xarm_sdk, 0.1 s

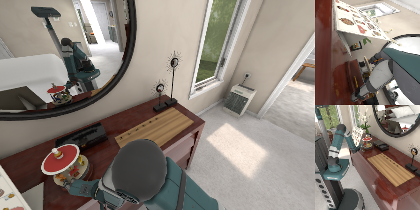R 242 544 52, 51 58 -64, -17 79 59, 69, tips 15 -11 123, 15 104 124, 6 43 74. Base. Camera 27 174 675, 80 0 -60, 0 -100 0
arm.set_servo_cartesian([242.2, 544.0, 52.4, 137.2, 29.9, 167.0])
arm.set_gripper_position(611)
arm.move_thumb(15.3, -10.5, 123.3)
arm.move_index(15.1, 103.6, 124.1)
arm.move_middle(6.3, 43.4, 74.3)
base.move(0.0, 0.0, 0.0)

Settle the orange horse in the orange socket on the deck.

arm.set_servo_cartesian([233.1, 540.8, 57.3, 137.1, 30.2, 167.7])
arm.set_gripper_position(598)
arm.move_thumb(15.3, -9.5, 124.3)
arm.move_index(15.1, 102.6, 125.1)
arm.move_middle(6.3, 43.3, 73.9)
